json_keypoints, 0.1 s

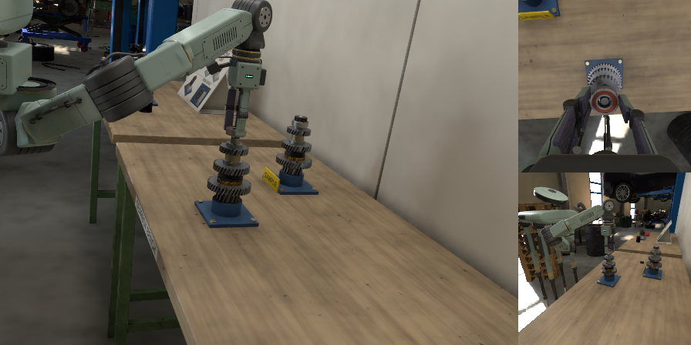R 689 -50 222, 0 0 -100, 9 -100 0, 45. Base. Camera 458 -1205 496, 24 92 -30, 97 -21 14
{"arm": {"points": [689.7, -50.1, 342.1, 686.6, -17.8, 222.1, 692.4, -83.0, 222.2]}, "base": [0.0, 0.0, 0.000]}

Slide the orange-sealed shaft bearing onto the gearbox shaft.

{"arm": {"points": [689.6, -50.3, 327.1, 687.1, -24.0, 207.1, 691.8, -76.8, 207.2]}, "base": [-0.1, 0.0, 0.000]}
